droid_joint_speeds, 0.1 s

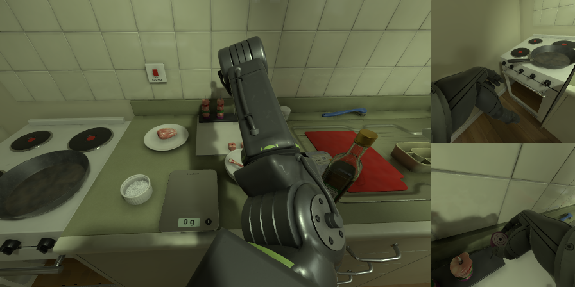R joints 127 42 132 51 6 27 -124, 435 -799 153, 39 -9 -91, -24 -97 0, 19, tips 13 17 104, 13 60 105, 5 38 53, -8 35 47, -18 35 43. L joints 113 89 -96 125 87 -60 59, 459 294 211, 9 -46 -88, -98 -18 0, 72, tips 13 3 104, 18 -82 105, 4 -82 105, -11 -82 102, -23 -83 89. Torso joints 748. Base. Head -58 40. Camera 98 -72 498, 41 -65 -64, -85 -53 0

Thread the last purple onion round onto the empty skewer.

[-0.35, 0.11, 0.22, 0.01, 0.05, -0.27, 0.05, 0.95, 0.000, 0.000, 0.000, 0.000, 0.000, 0.000, 0.000, 0.000, 0.000, 0.000, 0.000, 0.000, 0.000, 0.000, 0.000, 0.00, 0.00, 0.00, 0.00, 0.00, 0.00, 0.00, 0.10, 0.000, 0.000, 0.000, 0.000, 0.000, 0.000, 0.000, 0.000, 0.000, 0.000, 0.000, 0.000, 0.000, 0.000, 0.000, 0.000, 0.000, 0.000, 0.00, 0.00, 0.00]
